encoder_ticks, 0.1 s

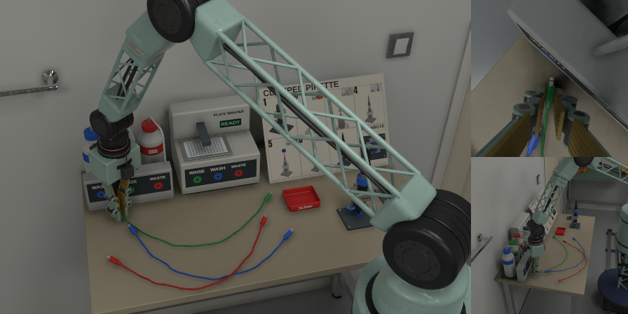R joints 50 58 91 0 26 5, 594 -680 25, 5 -7 -100, -82 -57 0, 13. Torso joints 233. Camera 565 694 1230, -18 -78 -60, -97 23 0
2620,2711,3083,2043,2343,2107,13,233

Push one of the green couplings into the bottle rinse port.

2618,2698,3093,2040,2346,2129,0,233
